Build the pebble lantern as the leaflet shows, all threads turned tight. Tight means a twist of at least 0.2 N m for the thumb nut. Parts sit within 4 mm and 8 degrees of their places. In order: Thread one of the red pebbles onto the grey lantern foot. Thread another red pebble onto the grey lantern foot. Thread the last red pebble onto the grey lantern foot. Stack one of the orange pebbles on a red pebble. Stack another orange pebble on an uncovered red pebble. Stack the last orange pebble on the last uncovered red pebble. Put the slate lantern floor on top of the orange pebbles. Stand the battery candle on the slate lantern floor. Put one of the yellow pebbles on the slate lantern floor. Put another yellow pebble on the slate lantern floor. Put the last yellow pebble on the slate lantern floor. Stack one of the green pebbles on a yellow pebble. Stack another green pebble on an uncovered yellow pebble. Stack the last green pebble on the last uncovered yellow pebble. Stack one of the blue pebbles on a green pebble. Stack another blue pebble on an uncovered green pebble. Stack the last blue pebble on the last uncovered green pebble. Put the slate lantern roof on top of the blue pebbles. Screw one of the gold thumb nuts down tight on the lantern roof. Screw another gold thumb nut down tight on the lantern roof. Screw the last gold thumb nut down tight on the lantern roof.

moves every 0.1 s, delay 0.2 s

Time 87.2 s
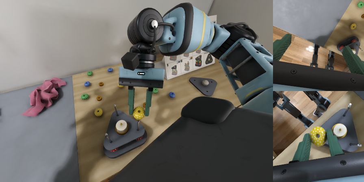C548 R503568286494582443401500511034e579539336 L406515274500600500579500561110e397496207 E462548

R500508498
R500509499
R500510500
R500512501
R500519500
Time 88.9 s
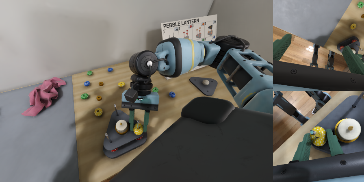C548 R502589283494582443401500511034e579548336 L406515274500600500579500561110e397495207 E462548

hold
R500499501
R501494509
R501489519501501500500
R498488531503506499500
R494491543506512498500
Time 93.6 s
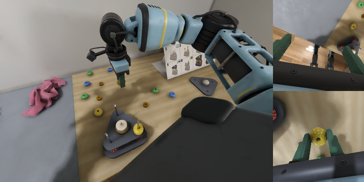C548 R485577329500600500459500591034e561529337 L406515274500600500579500562110e397495207 E462548

R510482451e496485497
R509494456499501500500e494489497
R506504468e495496499
R504507481
hold
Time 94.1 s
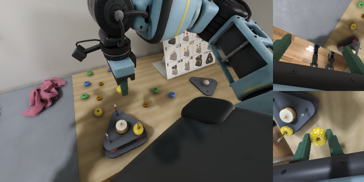C548 R490567305500600500460500592034e559522336 L406515274500600500579500562110e397495207 E462548

hold
hold
R491500496
R483501492
R482502492
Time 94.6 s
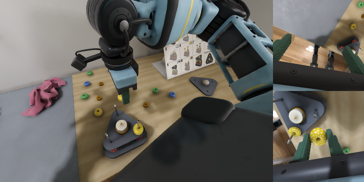C548 R490568301500600500460501592034e557522336 L406515274500600500579500562110e397495207 E462548

R486503494
R492505496
R496507498
R498508500
R499509500
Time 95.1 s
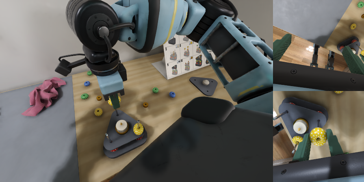C548 R483570298500600500460501592034e549523336 L406515274500600500579500562110e397495207 E462548

R500509500
R500511500
R500519500
R501528500e500512502
R501532500e500512502
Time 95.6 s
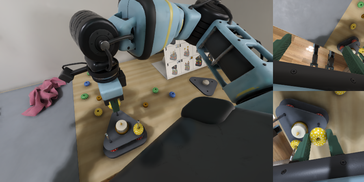C548 R482576298500600500460501592034e549527336 L406515274500600500579500561110e397495207 E462548

R500530500
R500520500
R500511500
hold
R500501500
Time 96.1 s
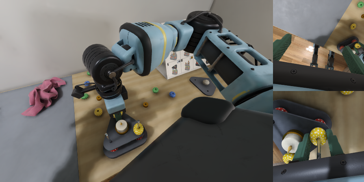C548 R483590298500600499460501592034e549532337 L406514274500600500579500562110e397495207 E462548

hold
hold
R500501500500500500510
R500501500500500500507
hold
hold
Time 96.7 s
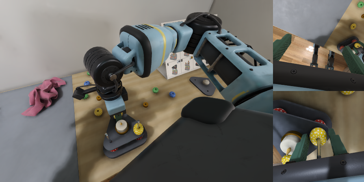C548 R483590298500600500460500592043e549532337 L406514274500600500579500561110e397495207 E462548

R496497498
R490492495
R481488497499499502500
R473486503497499506500
R472478513495498510500
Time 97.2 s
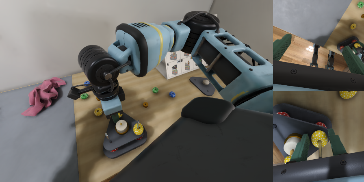C548 R478587297499600499459500591041e545531336 L406514274500600500579500562110e397495207 E462548

R476464522494497513500
R479472528493497515500
R480499529493496515500
R484526525494497512500e516525504
R490539515496498508500e513526503
